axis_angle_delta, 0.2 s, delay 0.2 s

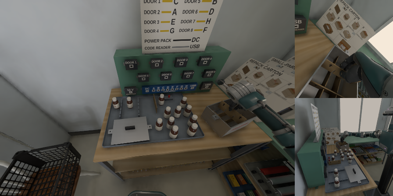R 535 -490 127, 4 -9 -100, 37 -92 10, 0, tips 15 40 124, 24 52 125, 6 52 125, -10 43 56, -22 42 51. Base. Camera 136 -2 579, 73 3 -69, 4 -100 0

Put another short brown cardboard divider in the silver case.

position: 0.0 0.0 -1.7; rotation: 0.85 0.09 0.51 0.1; gripper: 0.0; thumb: 0.3 2.1 -0.9; index: -0.3 -1.0 -0.4; middle: -0.1 -1.1 -0.6; ring: 0.0 0.0 0.0; little: 0.0 0.0 0.0
base: 0.0 0.0 0.0
